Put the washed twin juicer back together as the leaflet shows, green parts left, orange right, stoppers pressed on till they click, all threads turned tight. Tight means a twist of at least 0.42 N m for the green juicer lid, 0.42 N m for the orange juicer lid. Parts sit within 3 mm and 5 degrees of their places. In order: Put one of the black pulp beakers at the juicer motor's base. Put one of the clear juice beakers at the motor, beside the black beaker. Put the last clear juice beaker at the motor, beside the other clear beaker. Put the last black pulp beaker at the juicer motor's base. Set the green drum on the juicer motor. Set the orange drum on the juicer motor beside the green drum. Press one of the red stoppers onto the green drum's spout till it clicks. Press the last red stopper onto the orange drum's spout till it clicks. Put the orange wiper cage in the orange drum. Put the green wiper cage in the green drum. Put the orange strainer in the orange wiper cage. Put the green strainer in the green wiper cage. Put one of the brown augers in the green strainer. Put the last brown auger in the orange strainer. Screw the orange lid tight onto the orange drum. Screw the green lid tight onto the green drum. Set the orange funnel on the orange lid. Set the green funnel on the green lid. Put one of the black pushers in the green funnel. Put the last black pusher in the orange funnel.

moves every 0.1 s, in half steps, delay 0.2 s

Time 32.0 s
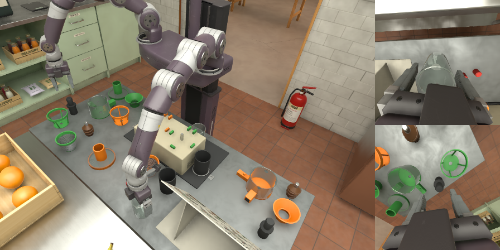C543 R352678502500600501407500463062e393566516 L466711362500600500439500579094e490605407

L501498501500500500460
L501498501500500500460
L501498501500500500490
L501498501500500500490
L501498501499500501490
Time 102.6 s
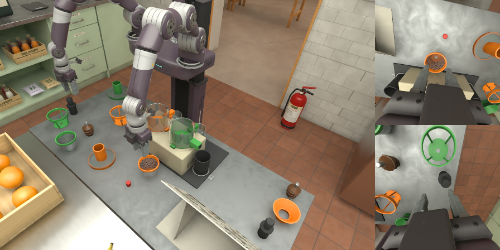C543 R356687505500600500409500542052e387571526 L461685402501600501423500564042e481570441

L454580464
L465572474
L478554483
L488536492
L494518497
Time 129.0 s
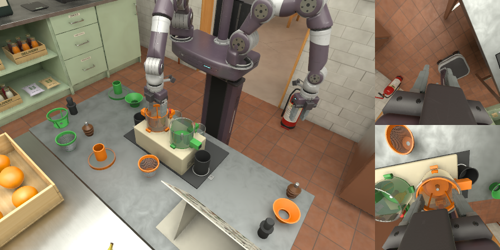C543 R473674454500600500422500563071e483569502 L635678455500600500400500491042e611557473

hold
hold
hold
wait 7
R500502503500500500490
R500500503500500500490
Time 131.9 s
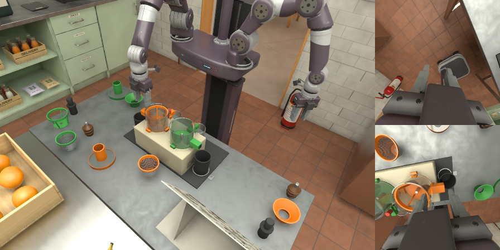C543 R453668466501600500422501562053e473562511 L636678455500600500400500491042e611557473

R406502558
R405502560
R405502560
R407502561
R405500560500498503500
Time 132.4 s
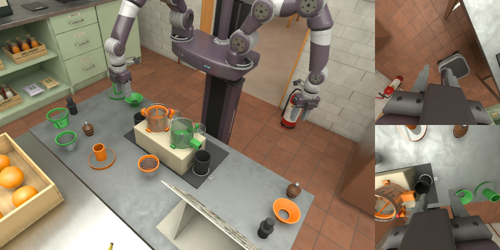C543 R429668481501600500421501562053e459563519 L636678455500600500400500491042e611557472

R406500558
R408502559
R406502558
R406506558
R411522556
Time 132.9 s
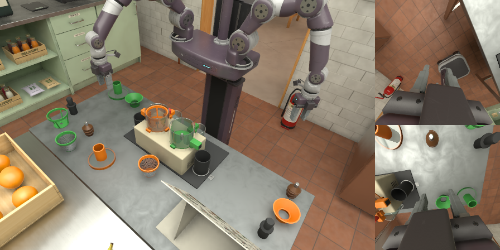C543 R404669497501600500421500561053e446567528 L636678455500600500400500491042e611557472

R416542553499500501500
R424560547
R435572541
R448574534
R461566524500498503500
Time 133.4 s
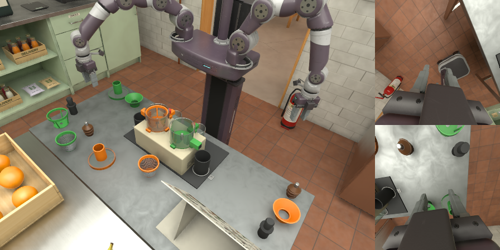C543 R382677511501600500421501561053e432580535 L636678455500600500400500491042e611557472

R474550517
R485530511
R493516505
R497506503
R499500501
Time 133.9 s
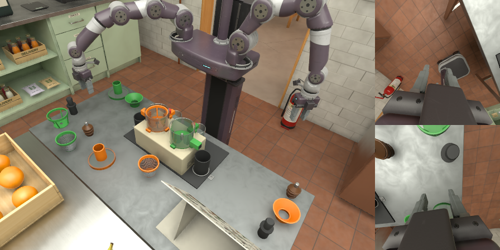C543 R372692517501600500420501560053e426597538 L635678455500600500400500491042e611557472

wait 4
R501500501
hold
hold
R501498501
hold
B501500500
B508500500
B520499499
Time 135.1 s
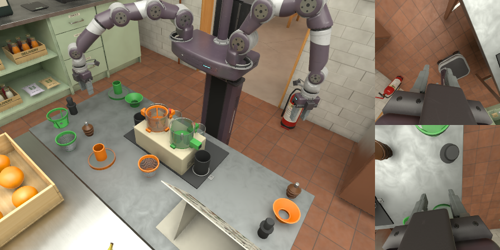C543 R372693517500600500420500560053e425598538 L636678455500600500400500491042e611557472

B534499499
B546499499
B555499499
B559499498
B558499498
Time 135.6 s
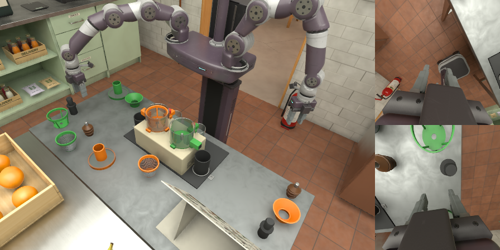C543 R363692508500600500421500561053e416598529 L627678446500600500400500491042e602557463

B552499499
B544499499
B532499499
B517499500
hold
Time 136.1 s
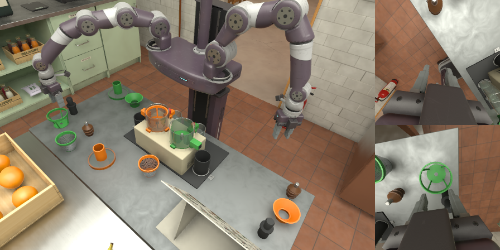C543 R342693487500600500421500561053e396598509 L606678423500600500400500492042e582557442

hold
hold
hold
hold
hold
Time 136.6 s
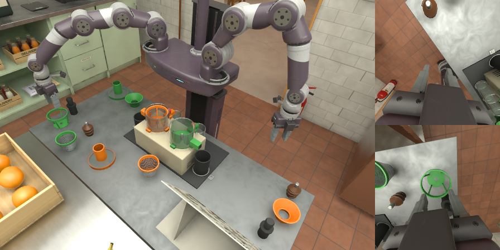C543 R340692485500600500421500561053e393597506 L604678422500600500400500492042e579557439

hold
hold
R503506500
R501516496
R500520492
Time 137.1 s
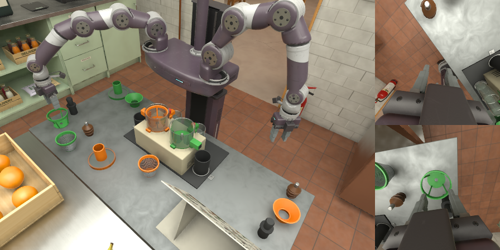C543 R339693485500600500421500561053e393598505 L603678421500600500400500492042e579557439

R500518492
hold
R500502500
hold
hold
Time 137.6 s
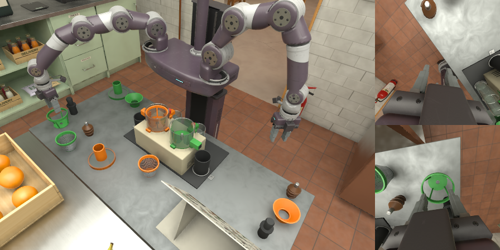C543 R340697483500600500421500561053e393602504 L603678421500600500400500492042e579557439

hold
R501510501500502500500
R502522504500504500500
R502534504500506500500
R502538504500508500500
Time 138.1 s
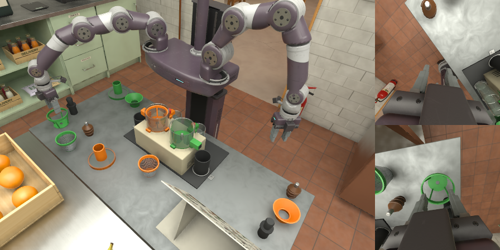C543 R340699483500600500421500562053e393603504 L603678421500600500400500492042e579557439

R503534503
R501522501
R501510501
R499504501499500501524
hold
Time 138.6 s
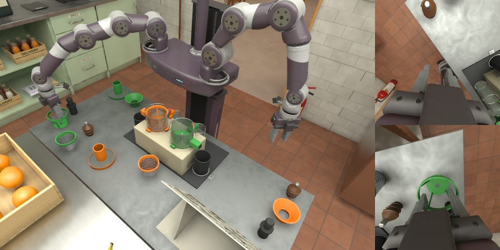C543 R340707483500600500424500565053e393611504 L603678421500600500400500492042e579557439

R501502501
hold
hold
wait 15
R506488500500502500500
R514474496500504500500
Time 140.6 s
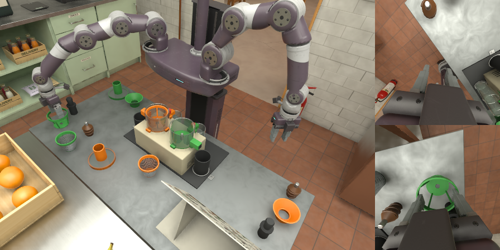C543 R340708483500600500424500565071e393612504 L603678421500600500400500492042e579557439

R525446493500508500500
R539424489500510500500
R550410486500514500500
R557408484501516499500
R560406484501516499500
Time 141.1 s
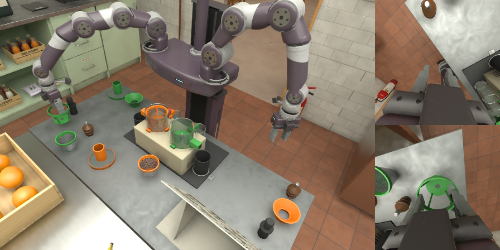C543 R346696481499600500428500570071e395598503 L603678421500600500400500492042e579557439

R563408481500516497500
R567412479500518497500
R570414479500520497500
R574418478501520499500
R580424477501522499500
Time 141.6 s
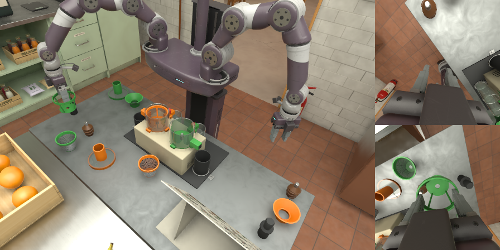C543 R363672476499600500440500580071e407571501 L603678421500600500400500492042e579557439

R585432474500522497500
R588440474500524497500
R595454472500526497500
R599468471500528497500
R602482468500528497500
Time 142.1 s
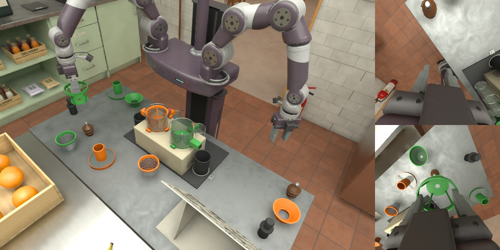C543 R385654469499600500458500591071e424553501 L603678421500600500400500492042e579557439

R603492469500528497500
R604498468501528499500
R604498468501528499500
R604498468500528497500
R604500468500530497500
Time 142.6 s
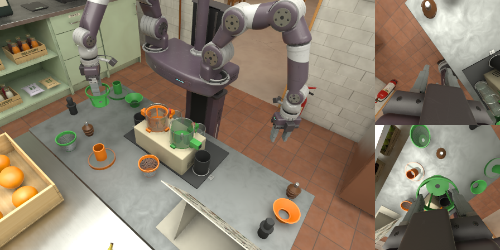C543 R412651459499600500483499599071e440546500 L603678421500600500400500492042e579557439

R604500468499530499500
R604500468499528499500
R604498468499528499500
R604498468500528497500
R604500468500528497500
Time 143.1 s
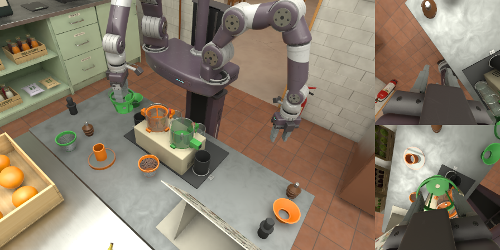C543 R441652450499600500510500600071e453544496 L603678421500600500400500492042e579557439

R603500466499528499500
R604500468499528499500
R604500468499528499500
R604500468499530499500
R603500466499530499500
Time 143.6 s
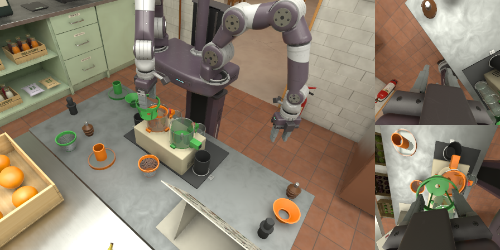C543 R469652441499600500535500593071e466546491 L603678421500600500400500492042e579557439

R603500466498528496500
R600500469498526496500
R582506474499522499500
R561516480499516499500
R533536490499510499500
